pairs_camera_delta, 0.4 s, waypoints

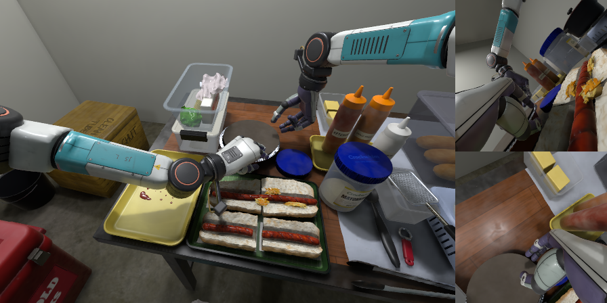R 157 -84 598, -70 54 46, 71 45 55, 30, tips 15 25 122, 24 69 123, 6 70 123, -9 31 78, -19 32 71. L 88 27 537, 52 17 83, -66 70 27, 9, tips 15 -28 122, 15 -67 123, 6 -36 87, -9 -31 78, -18 -32 70. Camera 1224, 0 -70 -71

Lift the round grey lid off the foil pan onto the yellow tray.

R: position x=+2 y=+10 z=+16 rotation rx=+0.0 ry=+0.1 rz=+0.1 grip=+1 thumb thumb_x=+0 thumb_y=+0 thumb_z=+0 index index_x=+0 index_y=+0 index_z=+0 middle middle_x=+0 middle_y=-1 middle_z=+0 ring ring_x=+0 ring_y=+0 ring_z=+0 little little_x=+1 little_y=+0 little_z=+0 | L: position x=+0 y=-6 z=+14 rotation rx=+0.0 ry=-0.1 rz=+0.0 grip=+1 thumb thumb_x=+0 thumb_y=+0 thumb_z=+0 index index_x=+0 index_y=+0 index_z=+0 middle middle_x=+0 middle_y=+0 middle_z=+0 ring ring_x=+0 ring_y=-1 ring_z=+0 little little_x=+1 little_y=+0 little_z=+0
